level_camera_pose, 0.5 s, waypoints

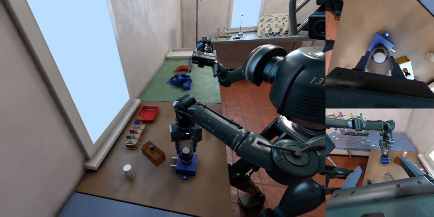R 161 298 750, -20 38 -90, -96 -25 11, 110. L 41 498 456, -1 100 0, -100 -1 -8, 53. Base. Camera 603, -6 54 84, 99 10 0
R540575437480538410404475511110 L510625364499600500400499492053 B500500500

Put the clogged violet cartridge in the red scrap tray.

L511612361495600493402497522041
